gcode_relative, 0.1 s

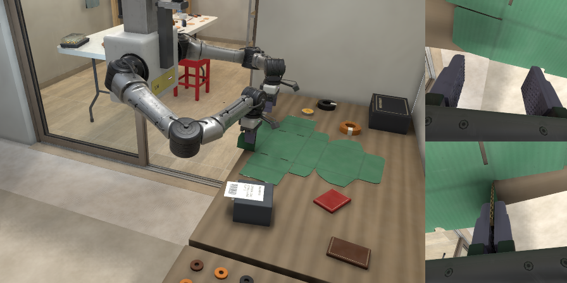R 508 -94 54, 0 1 -100, -11 -99 -1, 2. L 523 139 104, 0 -2 -100, 0 -100 2, 70. Base. Camera 802 -1311 739, -30 82 -49, 93 36 3

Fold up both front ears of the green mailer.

T1 G91 G1 X-2.3 Y-5.1 Z0.5 A-0.2 B0.3 C1.5 S0.0
T2 G91 G1 X-4.1 Y4.6 Z-14.1
